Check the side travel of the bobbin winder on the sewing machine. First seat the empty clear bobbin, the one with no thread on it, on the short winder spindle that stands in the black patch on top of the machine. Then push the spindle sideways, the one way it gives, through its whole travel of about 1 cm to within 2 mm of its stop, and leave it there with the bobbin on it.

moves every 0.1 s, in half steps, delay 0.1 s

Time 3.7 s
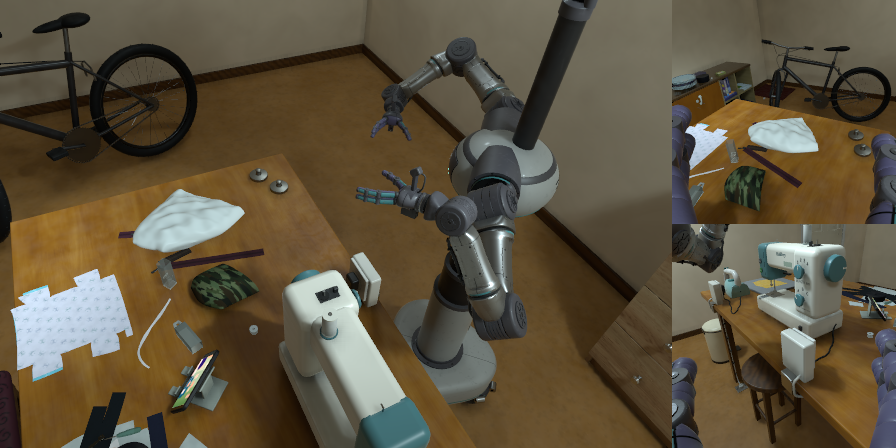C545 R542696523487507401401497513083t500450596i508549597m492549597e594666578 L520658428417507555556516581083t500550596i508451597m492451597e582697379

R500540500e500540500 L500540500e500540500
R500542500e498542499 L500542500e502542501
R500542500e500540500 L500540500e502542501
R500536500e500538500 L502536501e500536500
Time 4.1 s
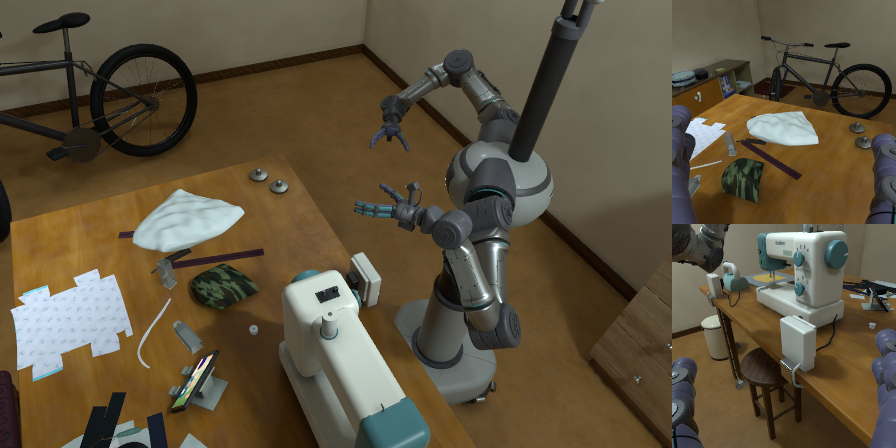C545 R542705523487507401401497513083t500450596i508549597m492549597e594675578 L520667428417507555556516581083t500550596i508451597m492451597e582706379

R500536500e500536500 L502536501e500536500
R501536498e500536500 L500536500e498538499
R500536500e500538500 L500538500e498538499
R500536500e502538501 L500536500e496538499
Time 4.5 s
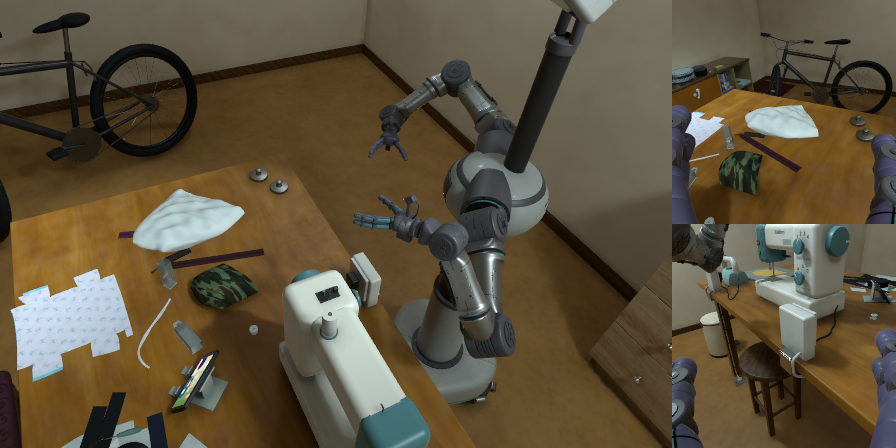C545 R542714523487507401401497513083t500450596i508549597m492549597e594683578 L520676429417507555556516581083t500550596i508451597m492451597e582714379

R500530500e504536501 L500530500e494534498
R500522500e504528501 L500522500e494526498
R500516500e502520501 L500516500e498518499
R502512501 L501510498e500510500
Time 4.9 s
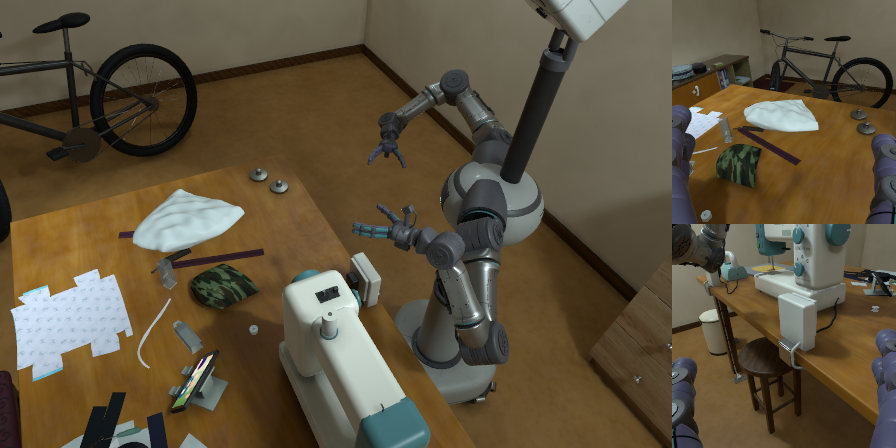C545 R541719523487507401401497513083t500450596i508549597m492549597e594689578 L520680429417507555556516581083t500550596i508451597m492451597e581720379

hold
hold
R500500500
hold
hold
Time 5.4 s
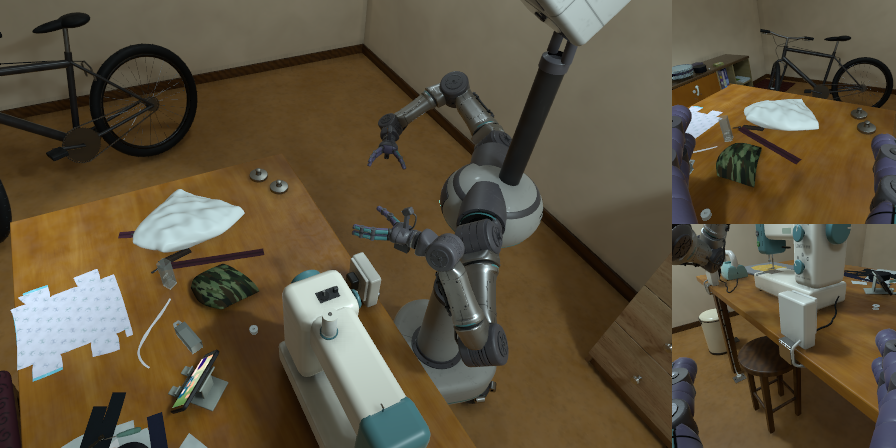C545 R542719523487507401401497513083t500450596i508549597m492549597e595690578 L520681428417507555556516581083t500550596i508451597m492451597e581720379

L486498507501498498500t500497500i500503500m500503500
L468496512499494496500t500494500i500506500m500506500
L449502520500488494500t500491500i500509500m500509500
L437512525501484490500t500490500i500510500m500510500
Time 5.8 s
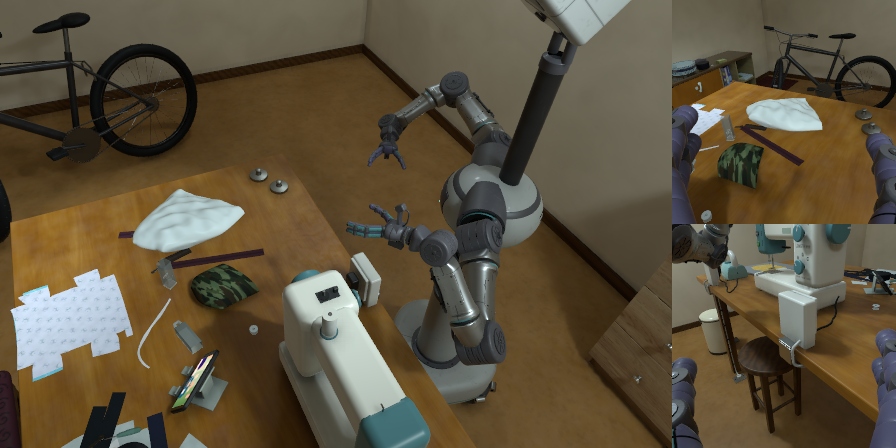C545 R542719523487507401401497513083t500450596i508549597m492549597e595690578 L514681431415510551552515584077t500544596i508456597m492456597e576715378

L430534529500478485500t500490500i500511500m500511500
L429556533498472483500t500492500i500511500m500511500
L440568530499470481500t500494500i500511500m500511500
L452574524499468479500t500495500i500511500m500511500
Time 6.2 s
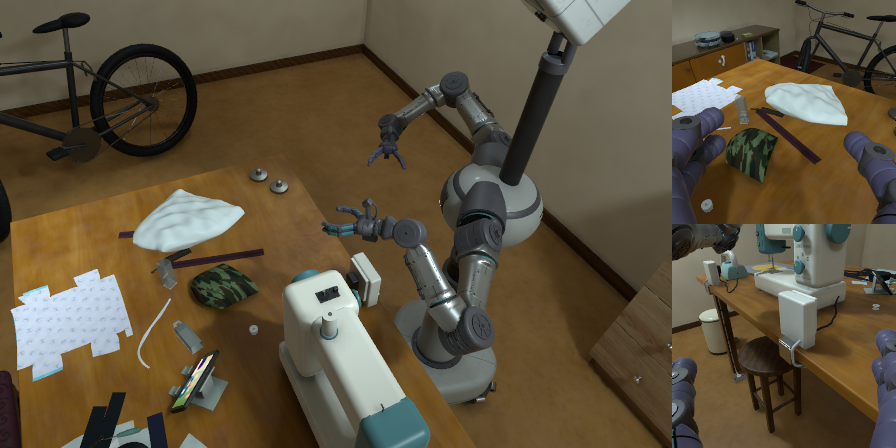C545 R542719523487507401401497513083t500450596i508549597m492549597e595690578 L499692437409521535537510592054t500534596i508469597m492469597e566705380

L461576521499468479500t500494500i500511500m500511500
L468576518499468481500t500493500i500505500m500505500
L472576513499468481500t500492500i500505500m500505500
L474574512499468479500t500492500
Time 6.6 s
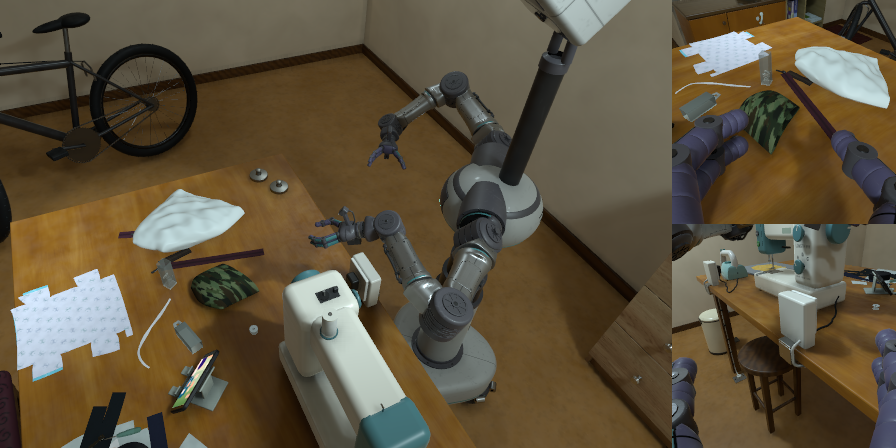C545 R542719523487507401401497513083t500450596i508549597m492549597e595690578 L491709441407535512515507599038t500527596i508478597m492478597e555698385

L477574510499468479500t500498499i500506499m500506499
L478576506499468479500t500484495i500515496m500515496
L477576502499468479500t500497500i500501500m500501500
L475576500499468479500i500497501m500497501
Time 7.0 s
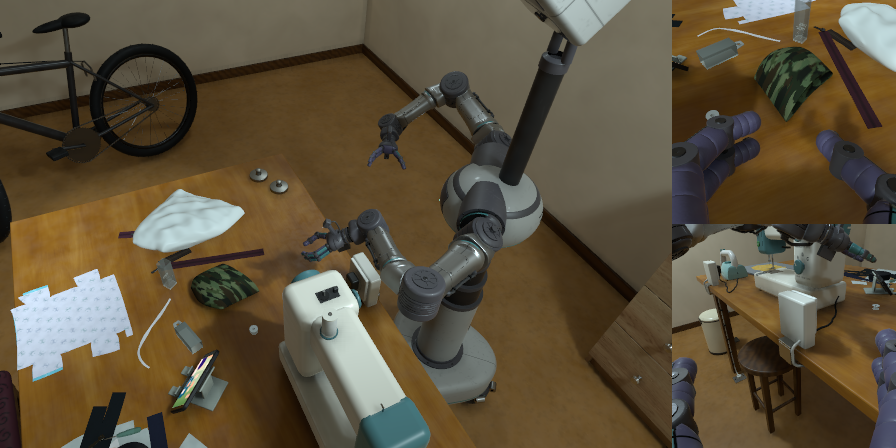C545 R542719523487507401401497513083t500450596i508549597m492549597e595690578 L486726442414550490492506599017t500516594i508487595m492487595e543695395

L471576494499468479500
L465572482499468479500e467518539
L456560463499470479500t500501500i500498500m500498500
L446546446499470479500
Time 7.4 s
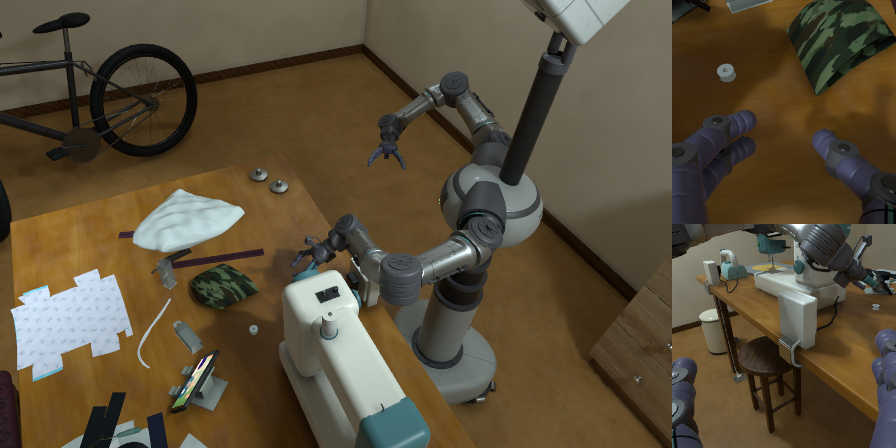C545 R542719523487507401401497513083t500450596i508549597m492549597e595690578 L478741437427562470470510595028t500520596i508481597m492481597e536698403

L441526433501470482500
L443512427500474484500
L451510435499480487500
L460514450498484491500
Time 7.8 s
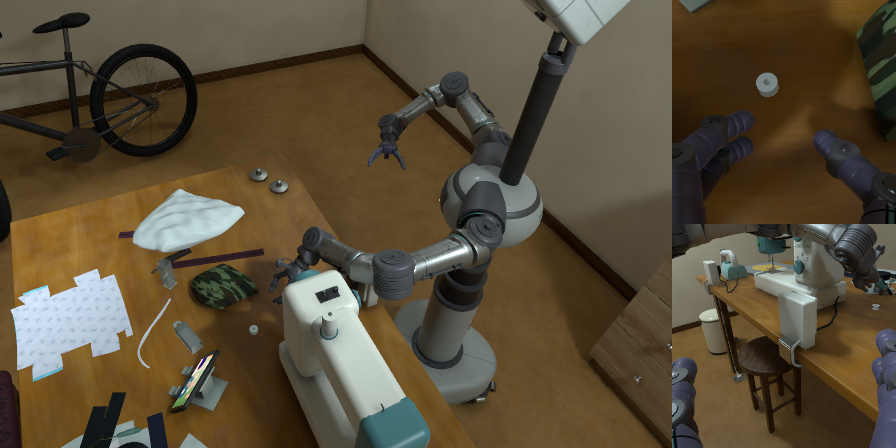C545 R542719523487507401401497513083t500450596i508549597m492549597e595690578 L467746422443570458454515587029t500520596i508480597m492480597e533699408

L474518466500490494500
L484518481499494496500
L492510492
hold
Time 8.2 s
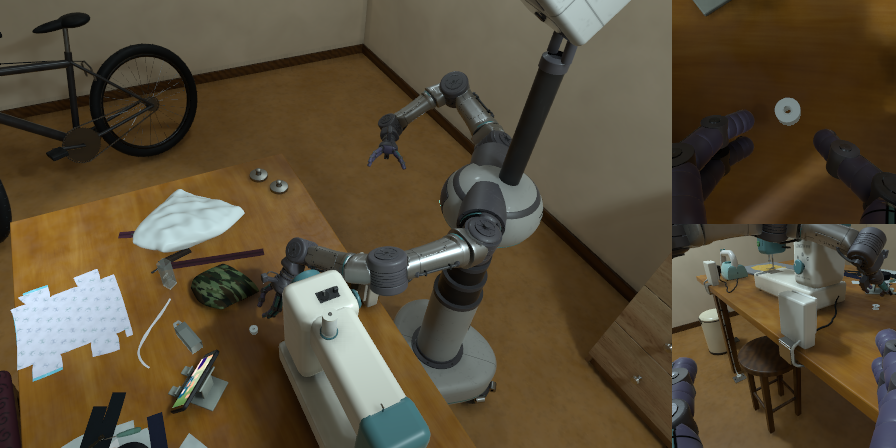C545 R542719523487507401401497513083t500450596i508549597m492549597e595690578 L462749417448572454449517585029t500520596i508480597m492480597e531701411

hold
L491510494
L483522485
L478532482502500501500
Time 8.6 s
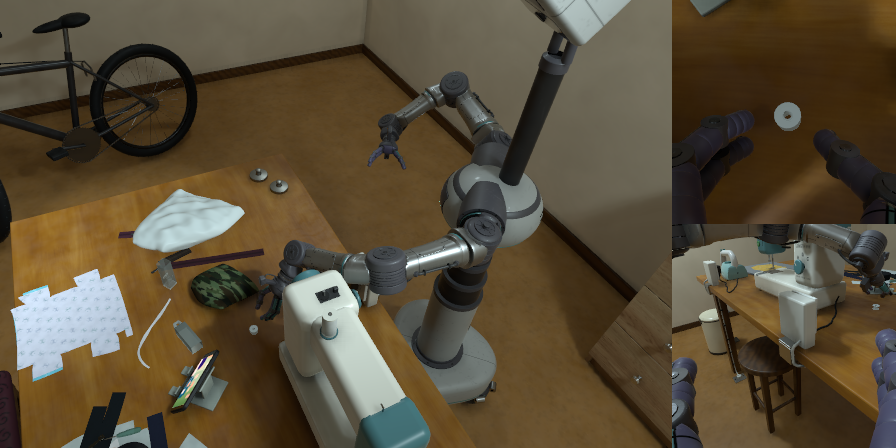C545 R542719523487507401401497513083t500450596i508549597m492549597e595690578 L461752416448572454449517585029t500520596i508480597m492480597e530703413

L476536481
L479534484
L488528491
L495520497
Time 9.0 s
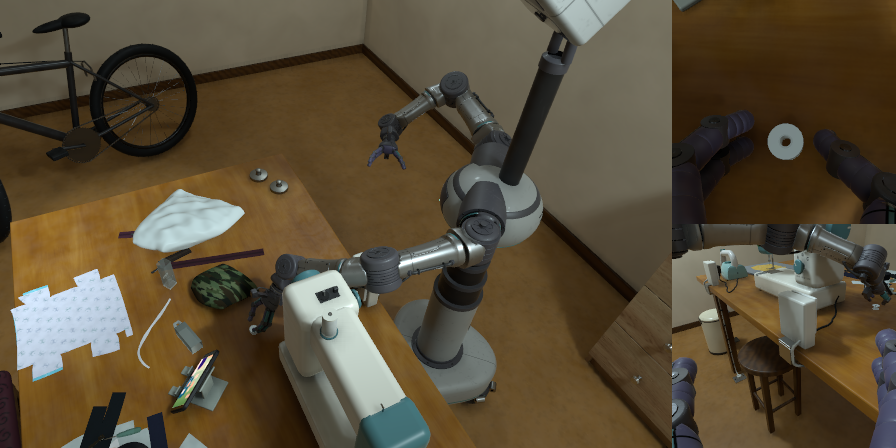C545 R542719523487507401401497513083t500450596i508549597m492549597e595690578 L456759413448572455449516585029t500520596i508480597m492480597e529708417

L498512499
L501506498
hold
hold
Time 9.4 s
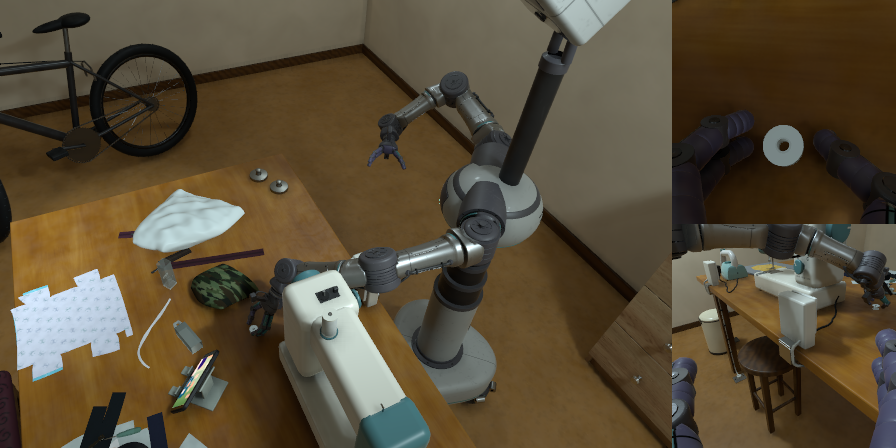C545 R542719523487507401401497513083t500450596i508549597m492549597e595690578 L456761412448572455450516585029t500520596i508480597m492480597e529709418

hold
L500502500t500498500i500502500m500502500
L500506500t500493499i500505499m500505499
Lt500497500i500503500m500503500
Lt500495500i500505500m500505500
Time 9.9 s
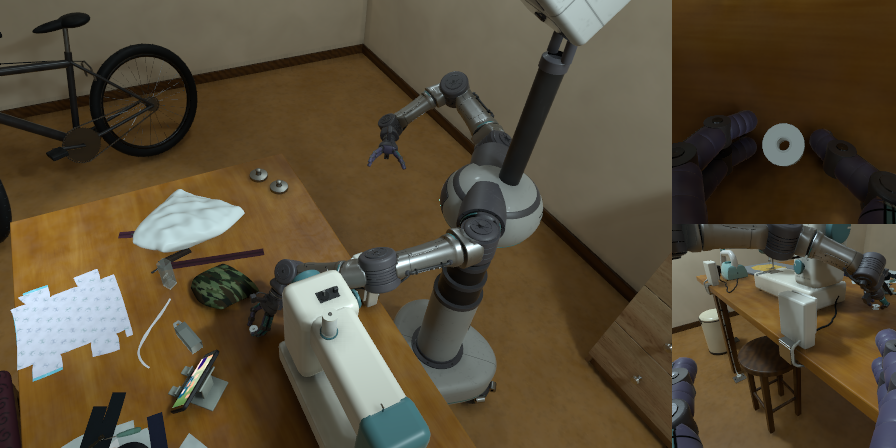C545 R542719523487507401401497513083t500450596i508549597m492549597e595690578 L456762412448572455450516585022t500516596i508483597m492483597e528710418

Lt500496500i500505500m500505500
Lt500495500i500505500m500505500
Lt500499500i500501500m500501500
Lt500495498i500503499m500505499
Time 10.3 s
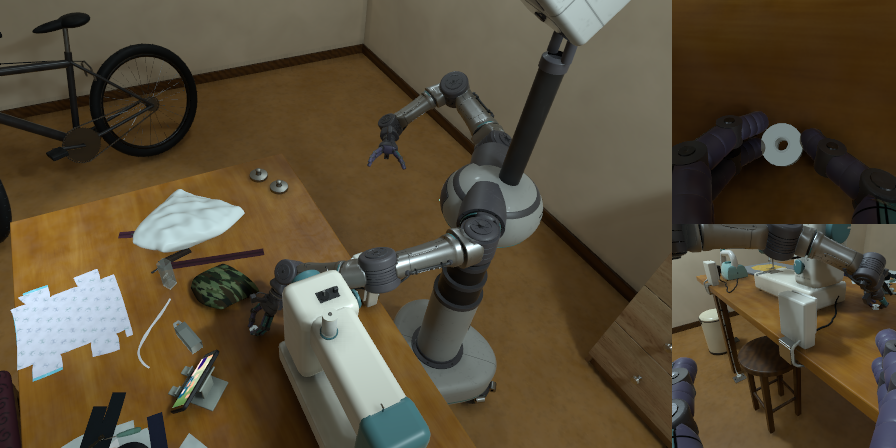C545 R542719523487507401401497513083t500450596i508549597m492549597e595690578 L456762412448572455449516585016t500514596i508487597m492486597e528710418

Lt500490496i500507498m500509497
Lt500487494i500509496m500512495
Lt500489495
Lt500489496i500506498m500514495
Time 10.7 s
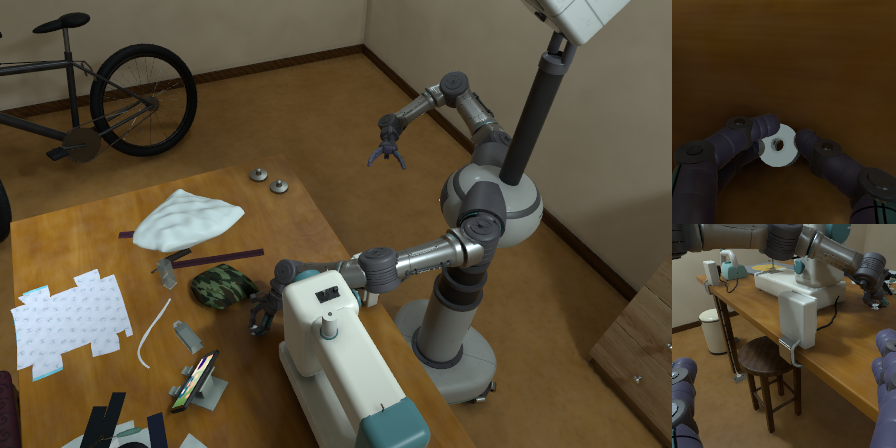C545 R542719523487507401401497513083t500450596i508549597m492549597e595690578 L456762412448572455449516585009t500510594i508494594m492485597e528710418

Li500504499m500516494
hold
L500496500
L499486502
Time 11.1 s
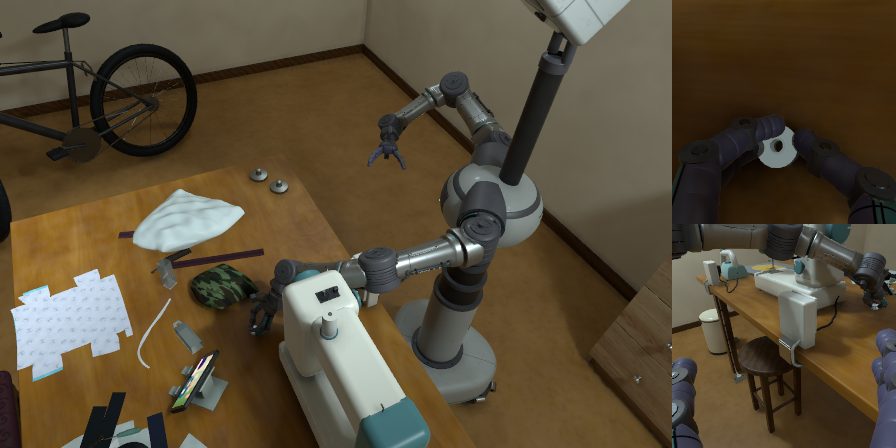C545 R542719523487507401401497513083t500450596i508549597m492549597e595690578 L456761412448572455449516585008t500510595i508495594m492486597e528710418

L499472504
L497458512501502498500
L494444523503504497500
L493432540505504495500
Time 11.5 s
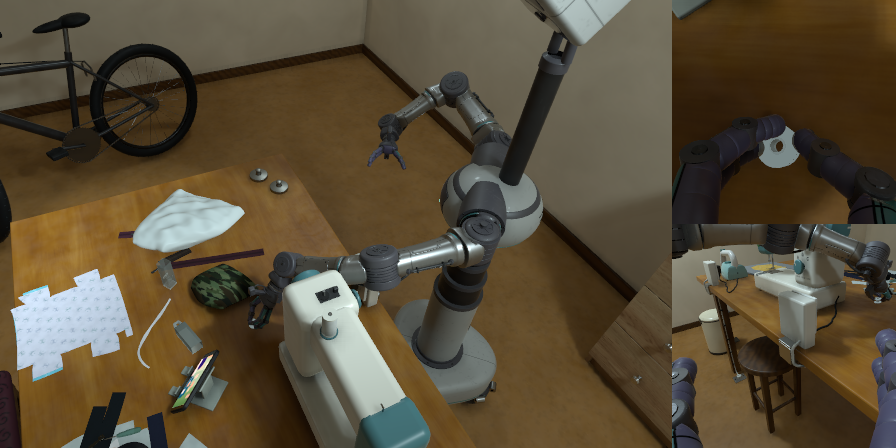C545 R542719523487507401401497513083t500450596i508549597m492549597e595690578 L455753415448573456451516586008t500510595i508495594m492486597e528705418

L497422551508504492500
L508412546509506488500
L522406535510506486500
L533404517510506486500
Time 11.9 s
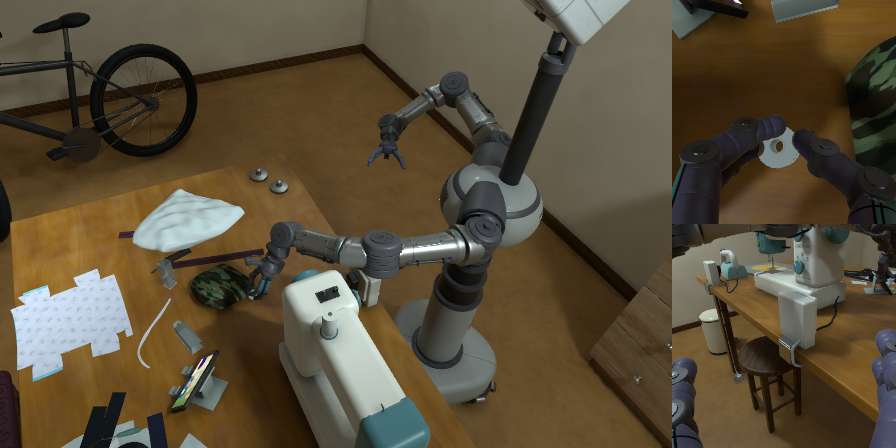C545 R542719523487507401401497513083t500450596i508549597m492549597e595690578 L457735425452580463455514588008t500510595i508495594m492486597e529695419

L540404505510508486500
L545406493509508488500
L549408488506508491500e524468463
L552410485501508496500t500494498i500499500m500513495
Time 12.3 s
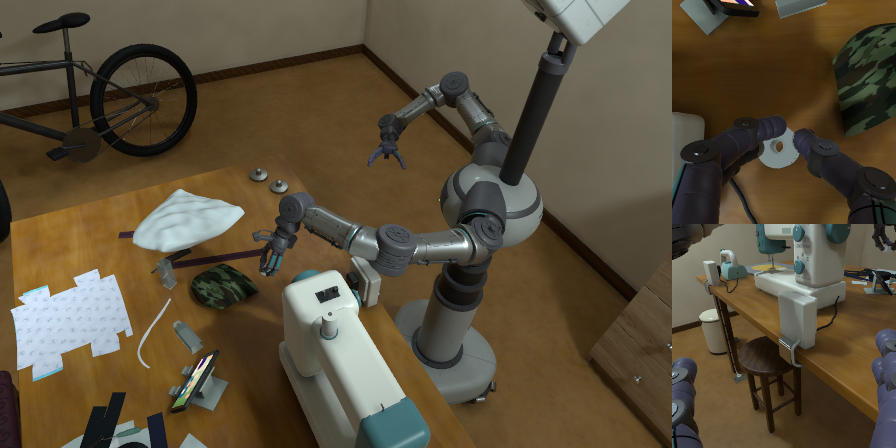C545 R542719523487507401401497513083t500450596i508549597m492549597e595690578 L468712424458586472463512592008t500510595i508495594m492486597e534686411

L553412479498508499500
L555416473497508503500
L558420468495508509500
L562426463493508512500
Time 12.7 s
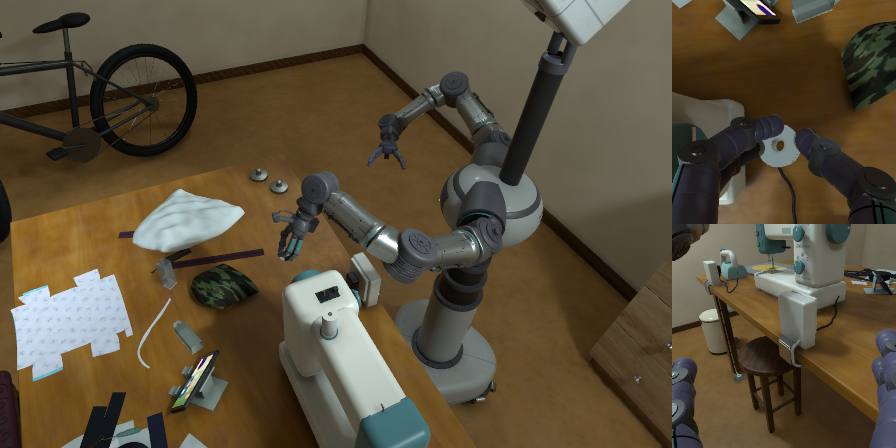C545 R542719523487507401401497513083t500450596i508549597m492549597e595690578 L479695419453584472468513594009t500511596i508494595m492486597e542681402

L566432456490506514500
L570444448491506516500
L572456441492506514500i500502499
L567470435493506512500t500492496
